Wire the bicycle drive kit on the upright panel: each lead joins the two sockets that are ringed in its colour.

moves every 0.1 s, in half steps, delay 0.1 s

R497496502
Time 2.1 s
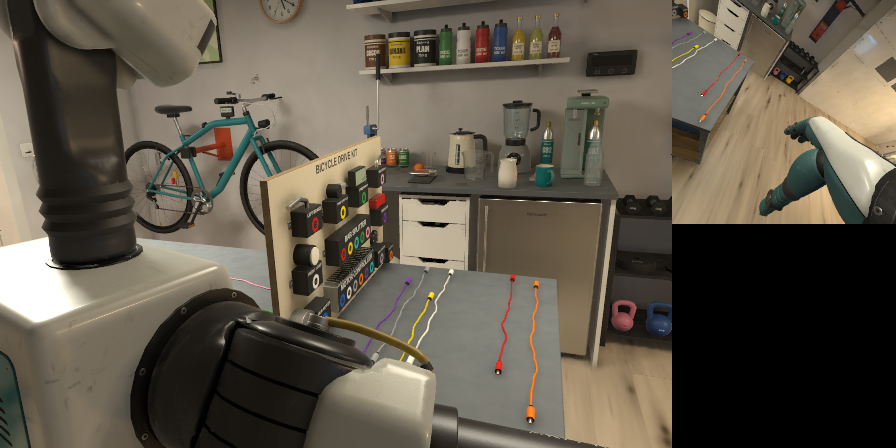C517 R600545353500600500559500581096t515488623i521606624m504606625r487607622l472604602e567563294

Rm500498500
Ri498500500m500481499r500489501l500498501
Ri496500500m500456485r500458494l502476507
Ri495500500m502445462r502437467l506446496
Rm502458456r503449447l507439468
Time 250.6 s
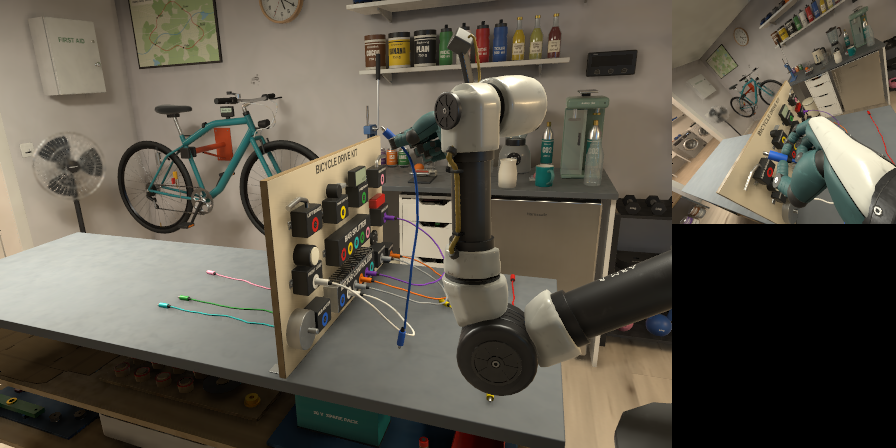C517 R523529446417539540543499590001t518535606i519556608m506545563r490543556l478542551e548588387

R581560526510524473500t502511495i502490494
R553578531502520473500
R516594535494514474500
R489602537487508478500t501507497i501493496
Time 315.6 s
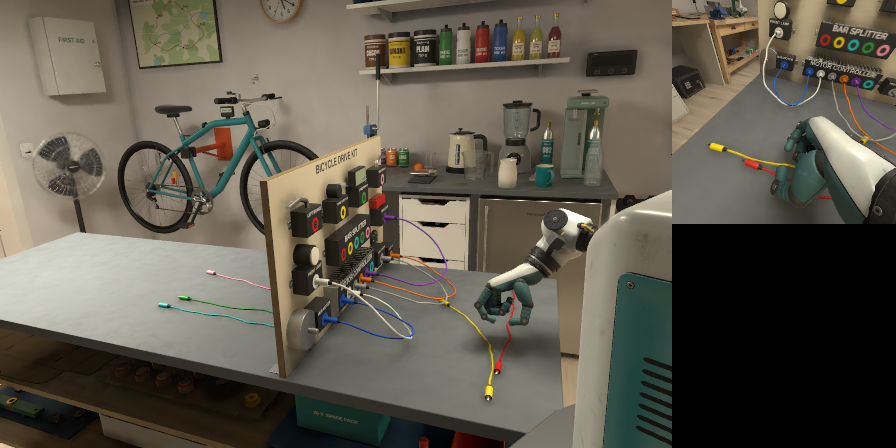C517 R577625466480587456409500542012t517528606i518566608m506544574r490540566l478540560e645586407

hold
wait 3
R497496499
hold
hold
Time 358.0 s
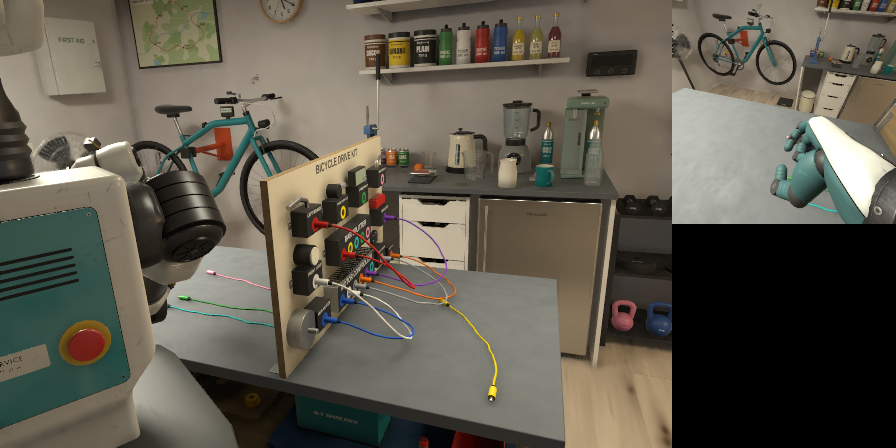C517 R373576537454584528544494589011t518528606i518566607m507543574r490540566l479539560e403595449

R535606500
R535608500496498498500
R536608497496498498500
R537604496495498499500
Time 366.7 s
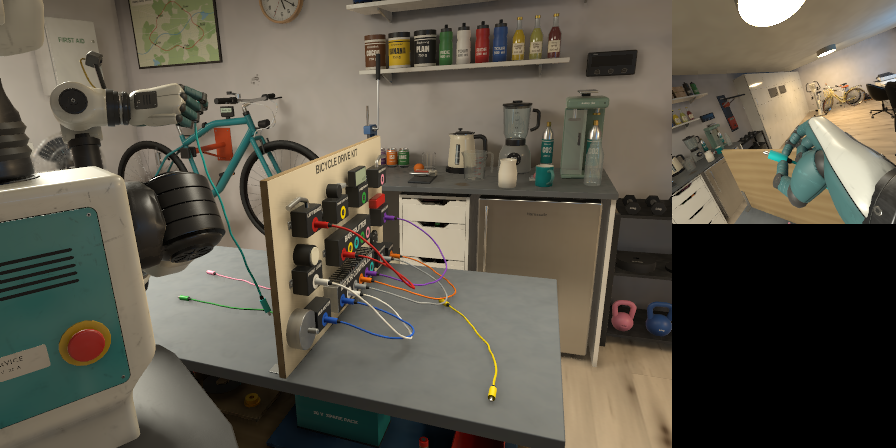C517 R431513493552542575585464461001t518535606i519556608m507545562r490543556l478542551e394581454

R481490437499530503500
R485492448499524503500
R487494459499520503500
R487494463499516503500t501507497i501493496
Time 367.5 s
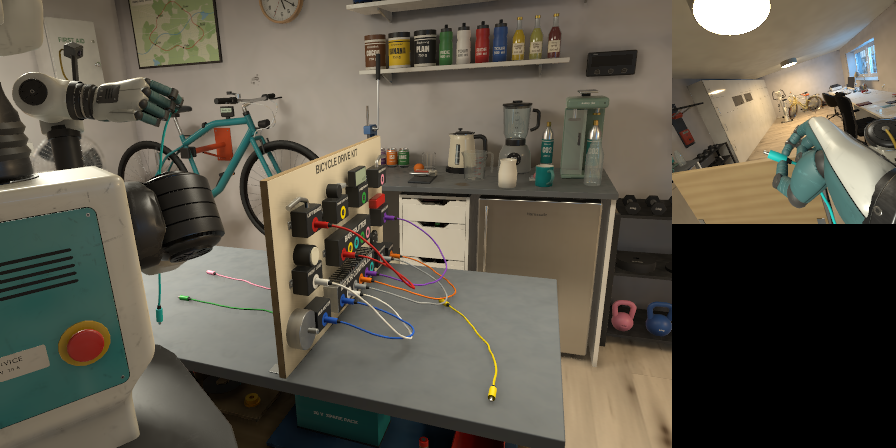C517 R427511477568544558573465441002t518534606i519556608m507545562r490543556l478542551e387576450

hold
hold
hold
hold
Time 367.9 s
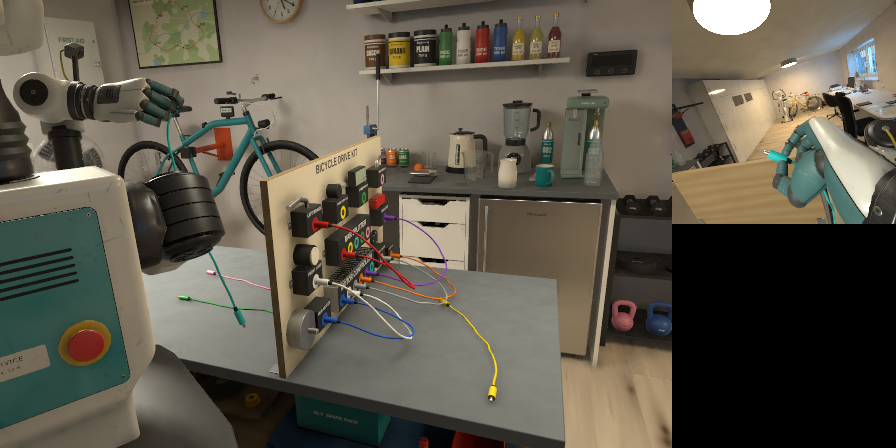C517 R427511477568544558573465441002t518534606i519556608m507545562r490543555l478542551e387576450

R497498495
hold
hold
hold
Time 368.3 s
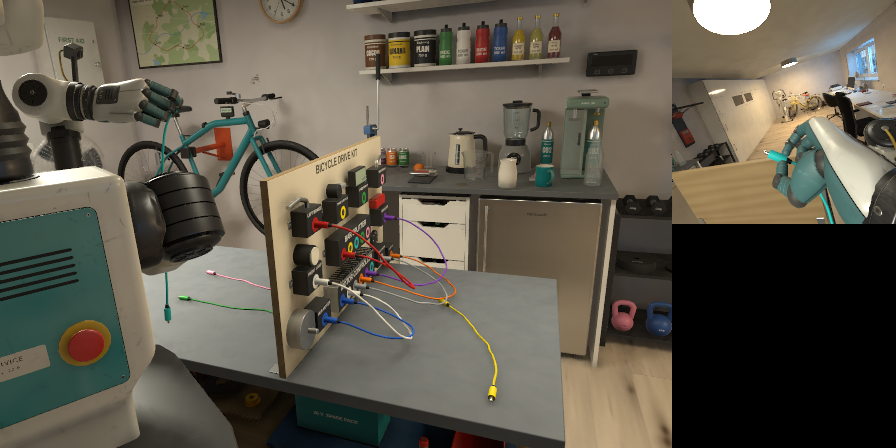C517 R426512477568544558573465441002t518534606i519556608m507545562r490543555l478542551e387576450

hold
B499500500
B497499502
B493497504
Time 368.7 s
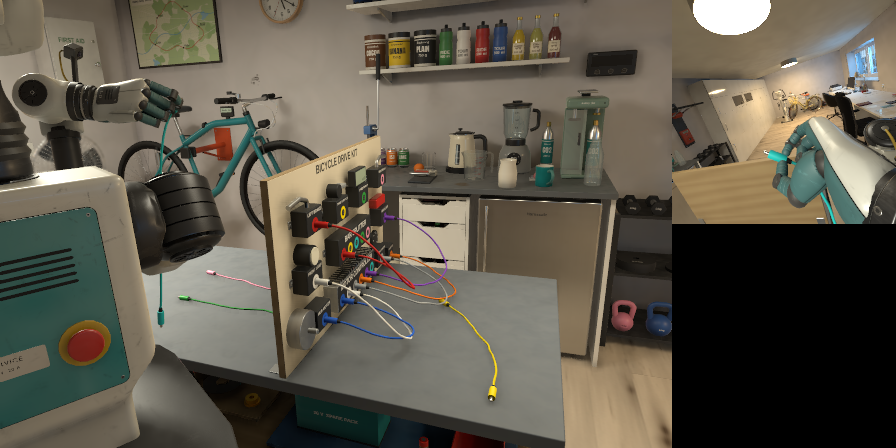C517 R426512477568544558573465441002t518534606i519556608m507545562r490543555l478542551e387576450

B488494506
B484493507
R506496494501500502500 B480491509
B476489512
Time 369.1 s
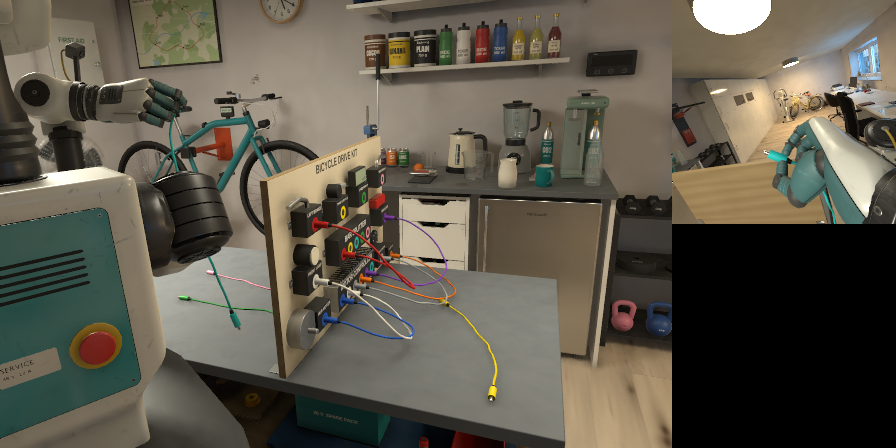C517 R430512474567544559574465442002t518534606i519556608m507545562r490543555l478542551e390576447

B472487514
B468486516
B465484517
B461483519
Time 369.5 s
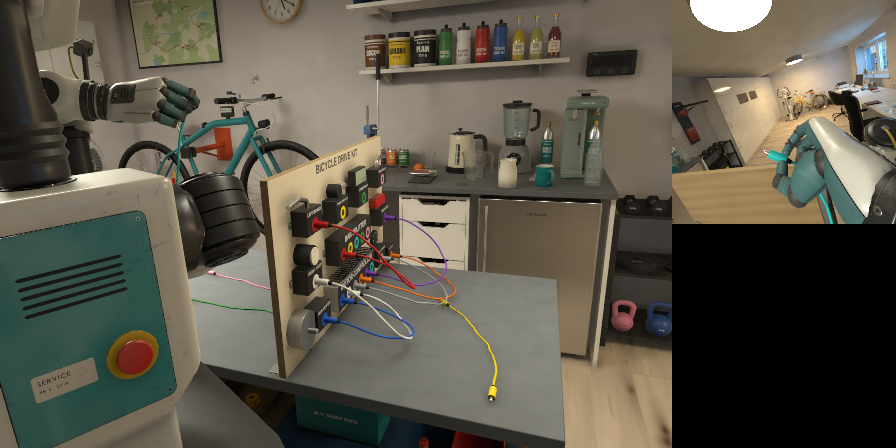C517 R437512469564545562576466445002t518534606i519556608m507545562r490543555l478542551e398576441

B458481520
B455479522
B452477524
B449477525
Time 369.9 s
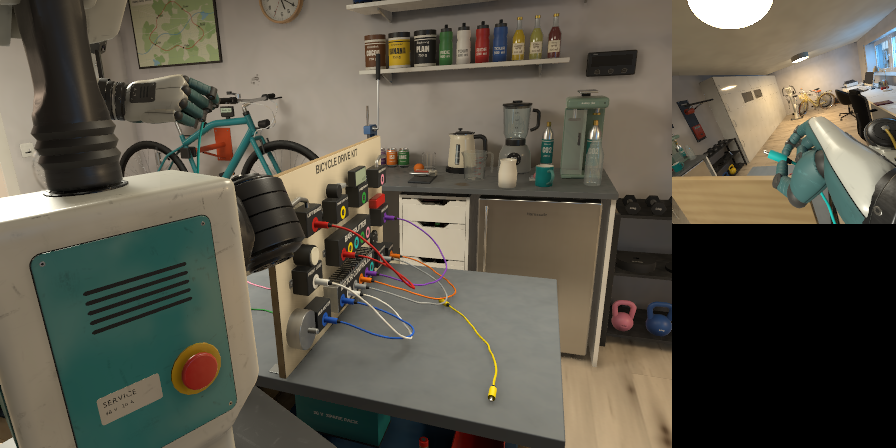C517 R448511460561545566580466450002t518534606i519556608m507545562r490543555l478542551e410576431

B447476526
B444474527
B443473528
B441473529
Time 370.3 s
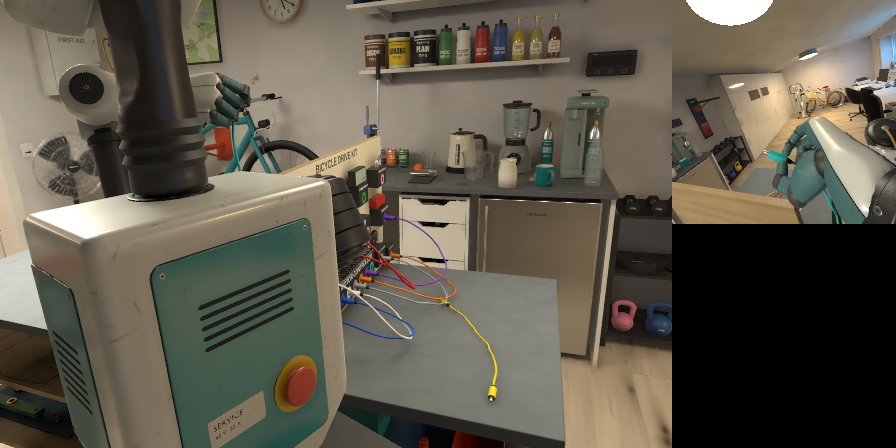C517 R462511451555545570583466456002t518534606i519556608m507545562r490543555l478542551e427576419

B440472530
B438471531
B437471531
B437470531
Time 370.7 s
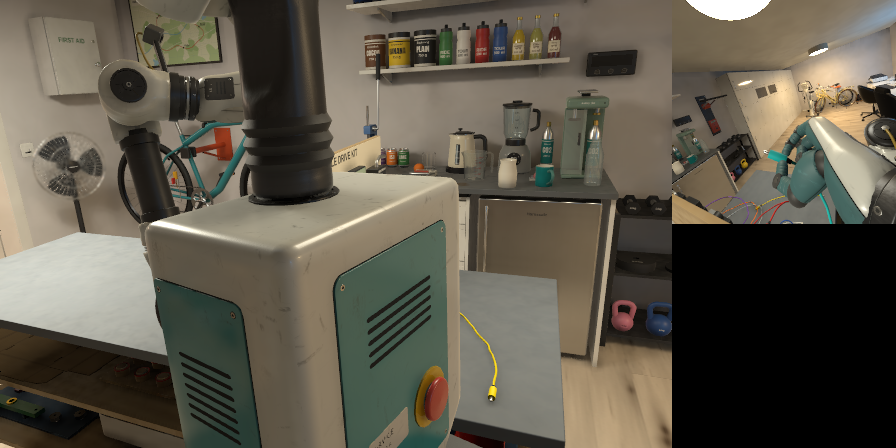C517 R479512442549545575587466464002t518534606i519556608m507545562r490543555l478542551e446576408

B436470531
B436470532
B436470532
B437470531
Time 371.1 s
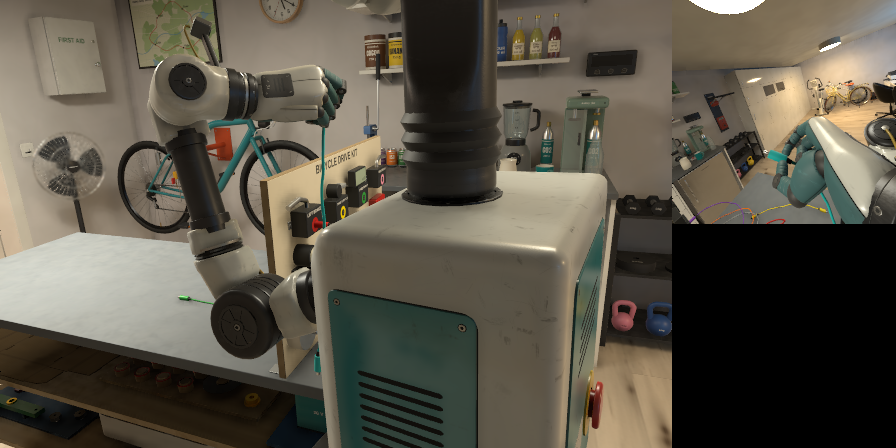C517 R498512435542545579590466471002t518534606i519556608m507545562r490543555l478542551e468576397

B438471530
B439472530
B441472530
B441472529
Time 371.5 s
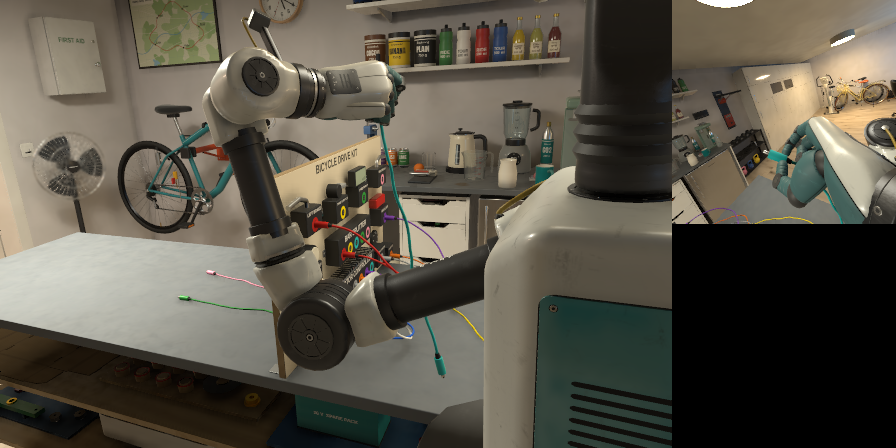C517 R517512429535545582592466479002t518534606i519556608m507545562r490543555l478542551e491576389

B443473528
B446475527
B448476526
B450478524
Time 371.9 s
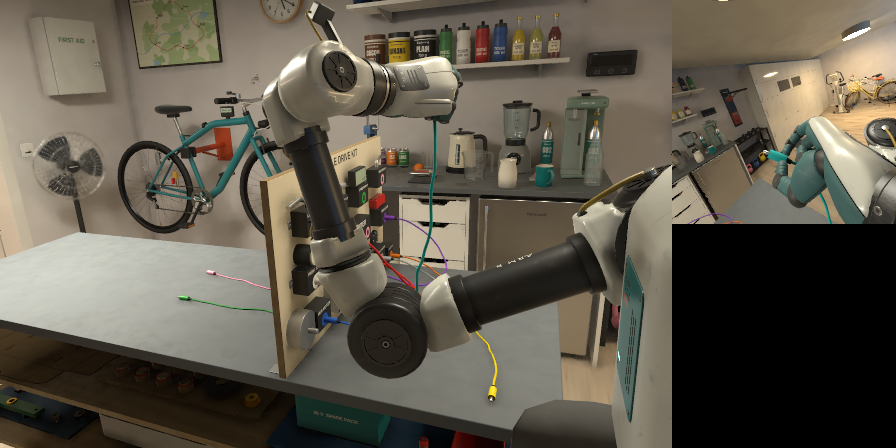C517 R535512425528545585593466487002t518534606i519556608m507545562r490543555l478542551e512576383

B453479523
B456480521
B459481520
B463483518
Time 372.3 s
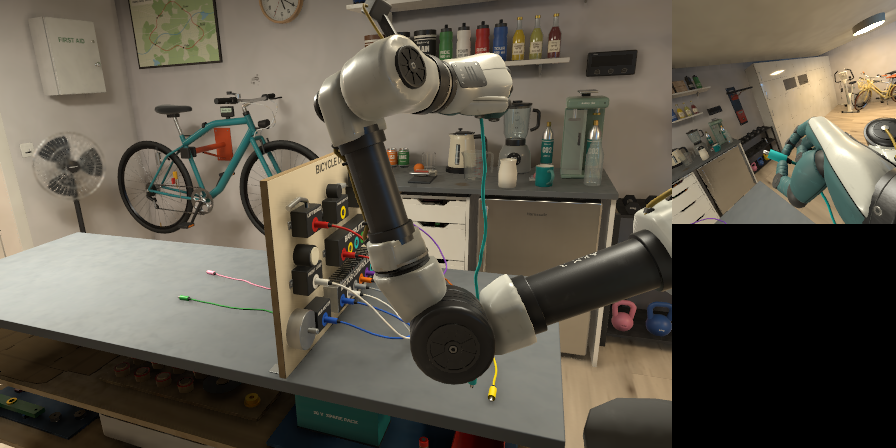C517 R549511423523545587594466493002t518534606i519556608m507545562r490543555l478542551e530576379

B466485517
B470487515
B474488513
B478490511
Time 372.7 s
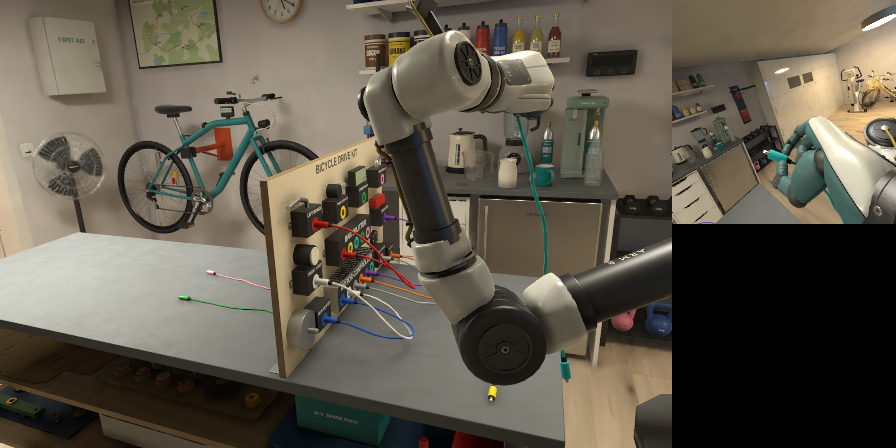C517 R560511422519545587594466497002t518534606i519556608m507545562r490543555l478542551e543576377

B482492509
B486494507
B490495505
hold
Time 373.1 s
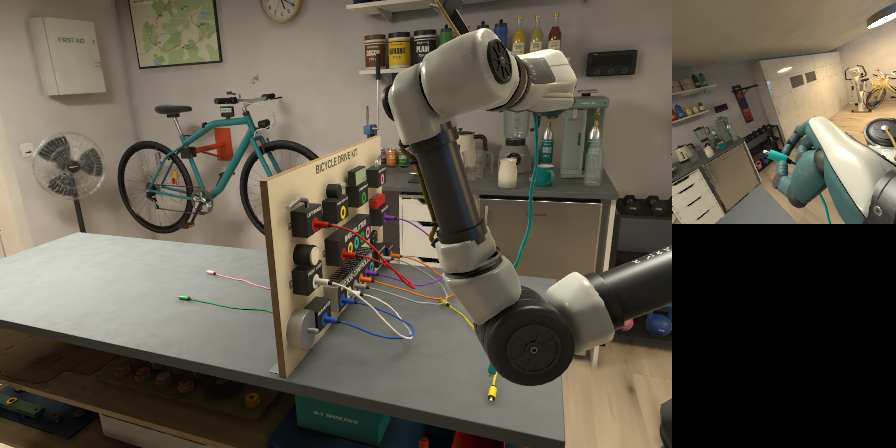C517 R565511421517545588594466499002t518534606i519556608m507545562r490543555l478542551e550576376

B498498501
B498496503
B495491507
B492485511
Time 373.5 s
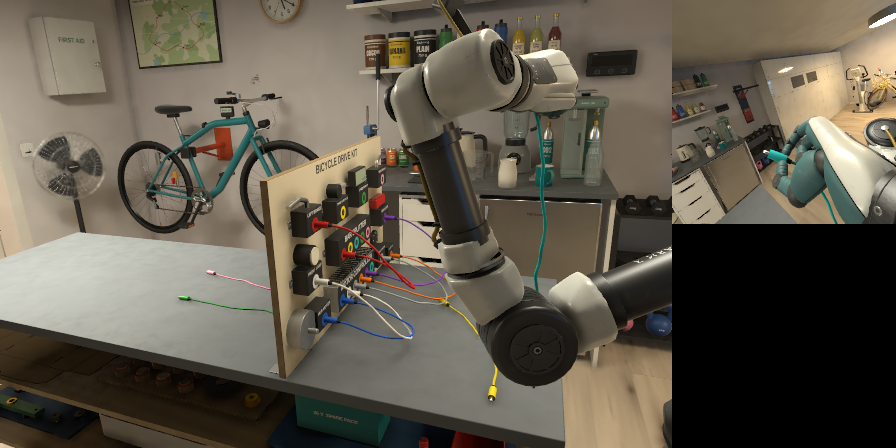C517 R565512422516545588594466500002t518534606i519556608m507545562r490543555l478542551e552576376

B488479514
B486474518
B484470521
B482465524
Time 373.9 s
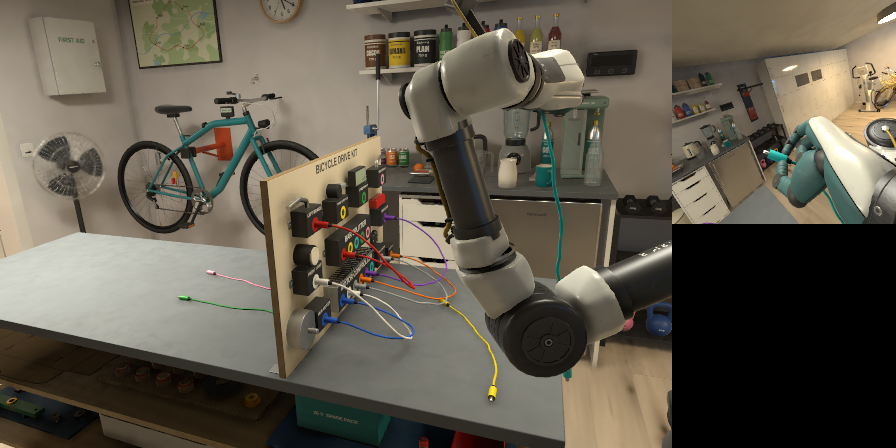C517 R569511427512545589594466504002t518534606i519556608m507545562r490543555l478542551e556576380

B480462527
B478459529
B477457530
B476454532
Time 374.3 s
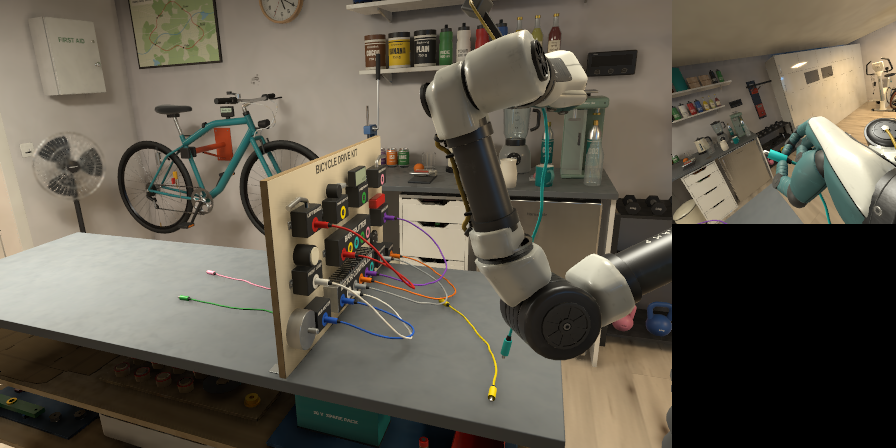C517 R573512436505545589593466511002t518534606i519556608m507545562r490543555l478542551e564576388

B476453533
B476453533
B477454532
B477455531
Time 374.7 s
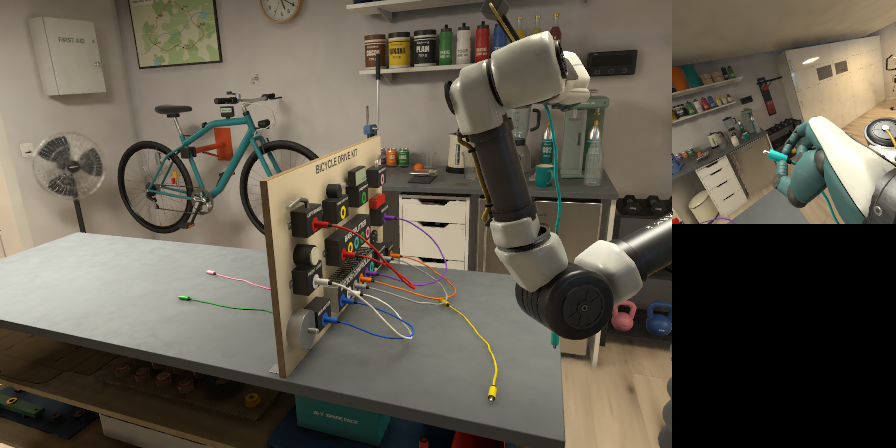C517 R578512448497545589592466520002t518534606i519556608m507545562r490543555l478542551e573576399

B477456530
B478458529
B480461527
B482465525
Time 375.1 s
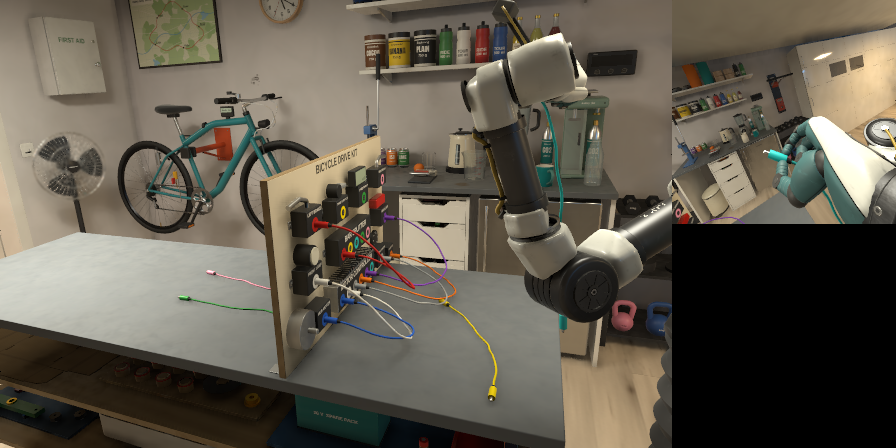C517 R581512458489545589590466528002t518534606i519556608m507545562r490543555l478542551e581576409

B484469522
B487474518
B489479514
B492485511
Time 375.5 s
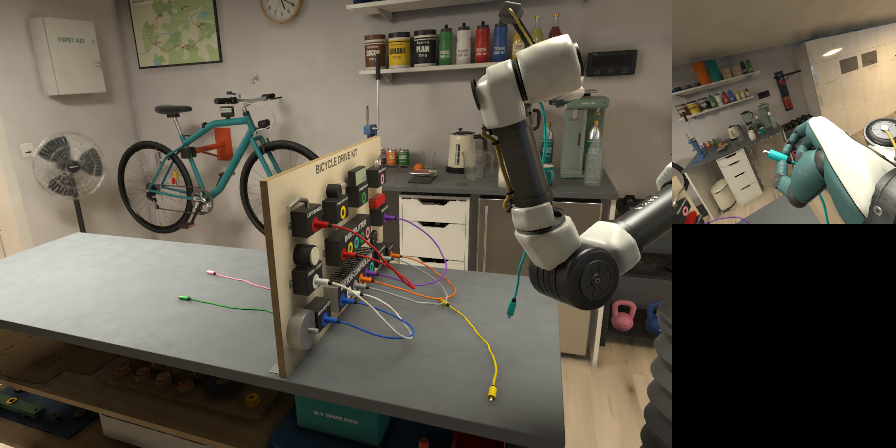C517 R583512466484545588588466533002t518534606i519556608m507545562r490543555l478542551e586576417

B494491507
B497496503
hold
hold
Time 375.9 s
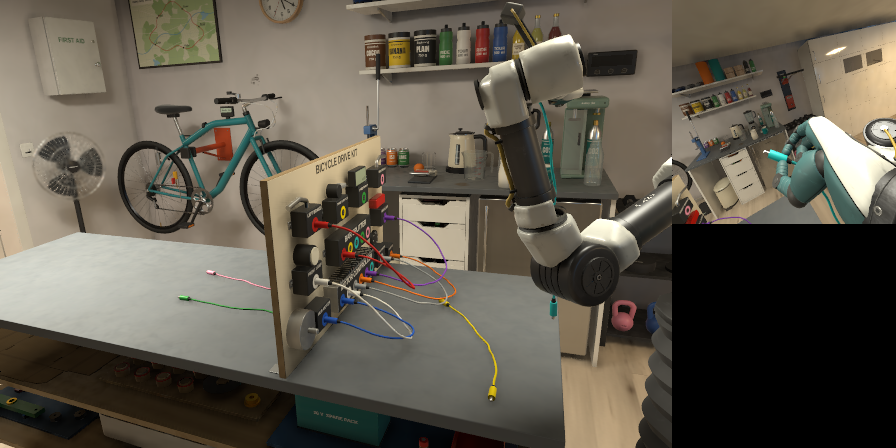C517 R584511468483545588587466535002t518534606i519556608m507545562r490543555l478542551e588576420

hold
hold
hold
hold
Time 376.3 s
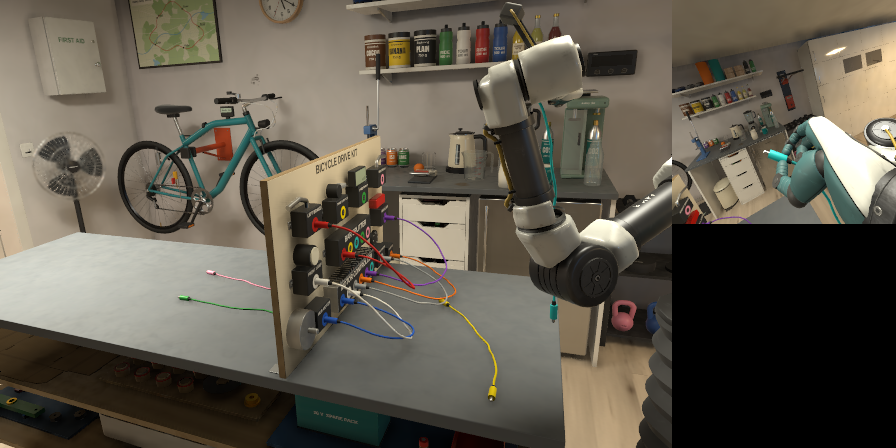C517 R583512468483545588587466535002t518534606i519556608m507545562r490543555l478542551e587576421

hold
hold
hold
hold
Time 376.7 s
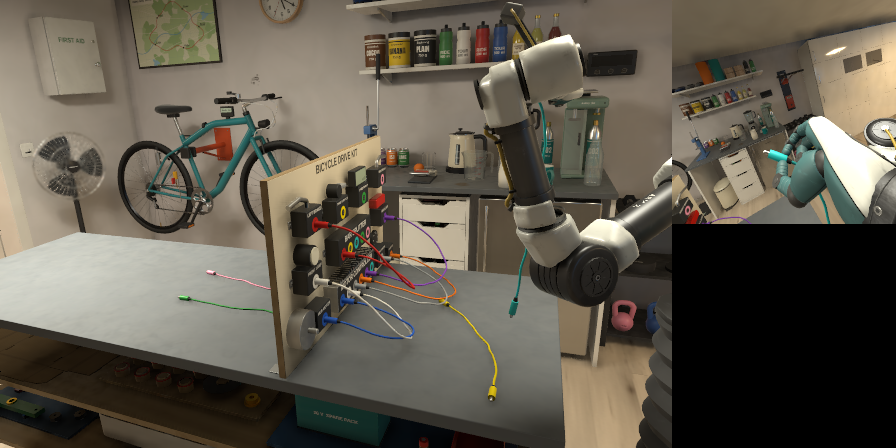C517 R583512468483545588587466535002t518534606i519556608m507545562r490543555l478542551e587576421

hold
R494506506500496500500
R486516515499490503500
R477526523499484503500
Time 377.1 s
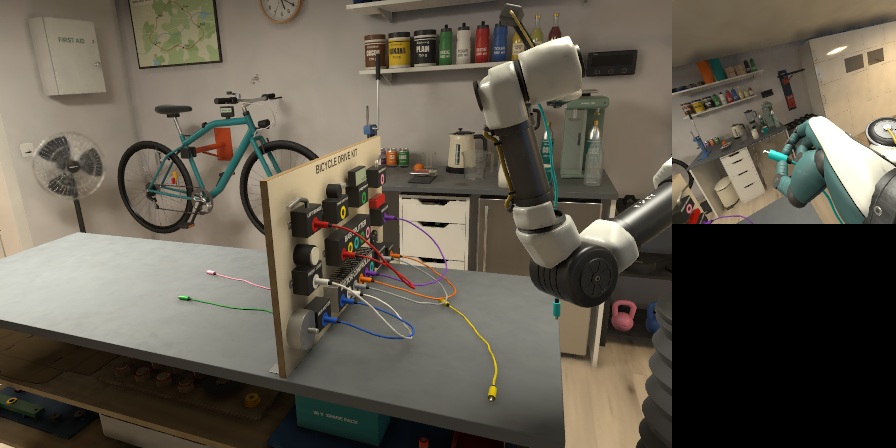C517 R582513469481545587587466536002t518534606i519556608m507545562r490543555l478542551e587576421

R473530525498482504500
R464542529496478505500
R459552534495474508500
R458566535495468508500i501494496
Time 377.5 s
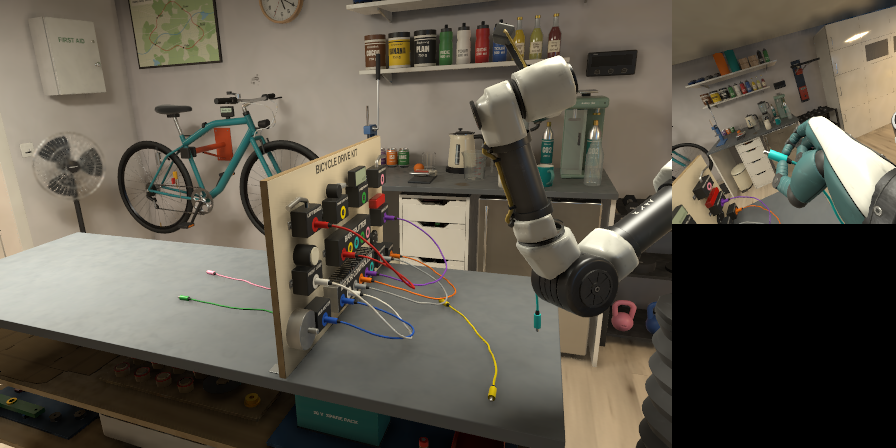C517 R575520475468546583582469548002t518534606i519556608m507545562r490543555l478542551e589582423

R460578531492464507500t500506498i502493496
R469584526491462508500t500507497i502492495
R472588524489462509500t500508496i502491495
R475592532488462507500t501510495i501490494
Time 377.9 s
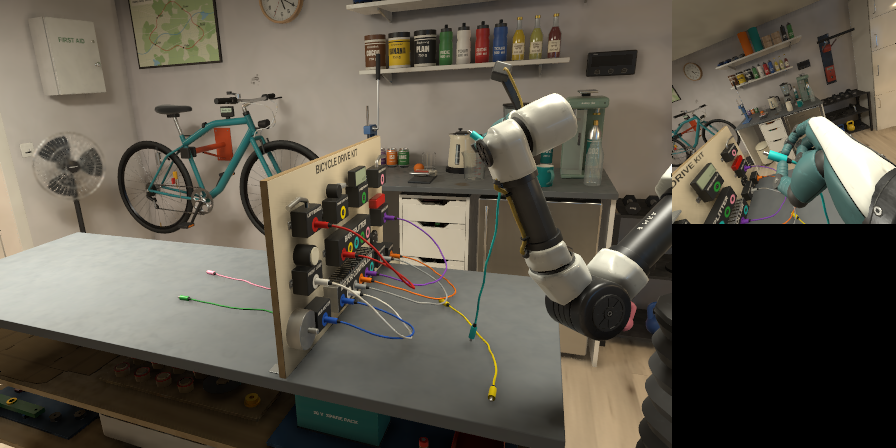C517 R566536481447547570569476568001t518534606i520556608m507545562r490543555l478542551e597593425

R472594543490464506500t501511495i501489494
R470590555491468505500t502511495
R470588562492472502500i502490494
R470586567491476501500
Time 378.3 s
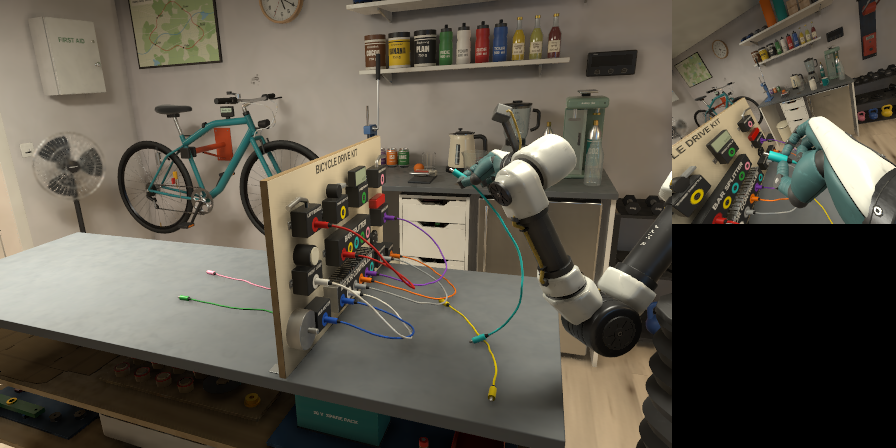C517 R559555489430549552552484584001t517534606i519556608m507545562r490543555l478542551e609608436

R470586567490478499500
R470584567488482496500
R470582567484484493500
R470582567480488491500
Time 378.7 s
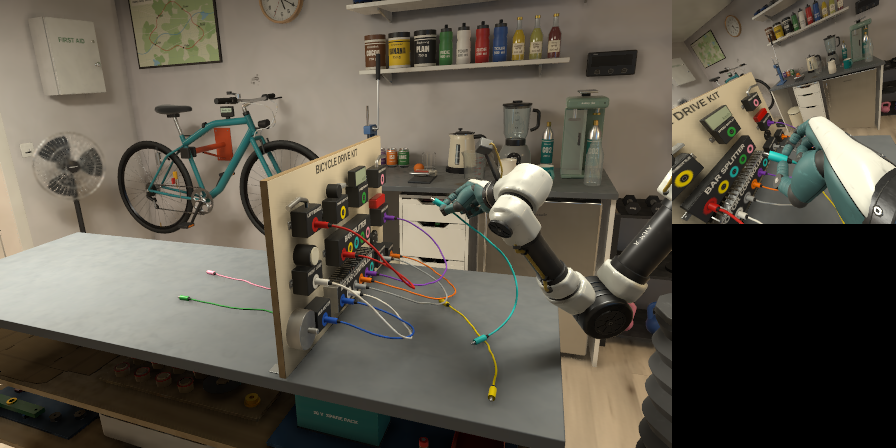C517 R553573503424553538539490592001t517534606i519556608m507545562r490543555l478542551e624615463

R472582566477492488500
R474578565475496485500
R478574564471498482500
R481572562469502479500
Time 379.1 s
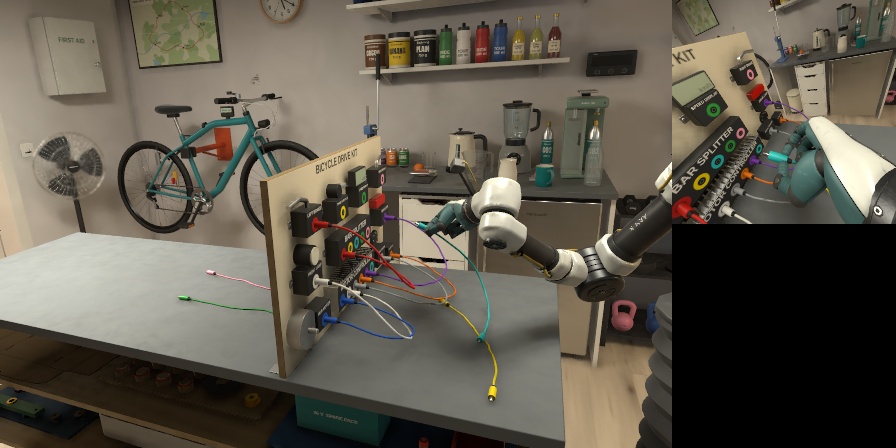C517 R547590516427564525534502594001t517534606i519556608m507545562r490543555l478542551e635609489

R485570560466506478500
R487570559466508478500
R488570561466508478500
R487572564467508480500
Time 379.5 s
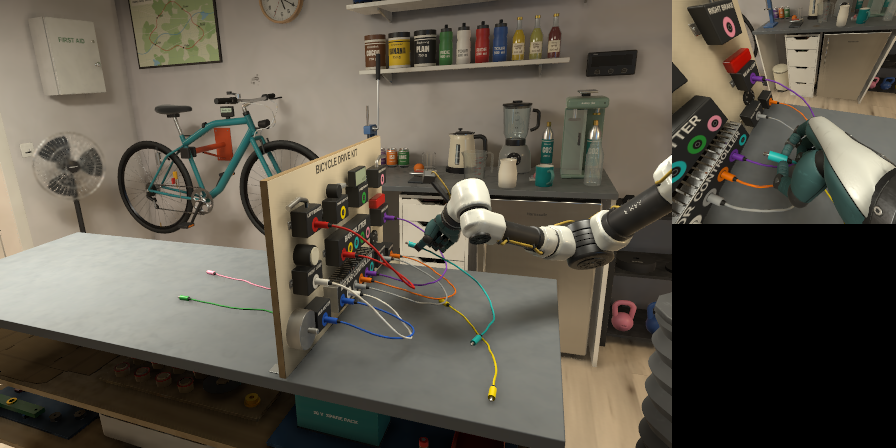C517 R544606528438578512539517591001t517534606i519556608m507545562r490543555l478542551e637598505

R482574564468508482500
R470566555477506488500
R456552540488504496500
R453534523
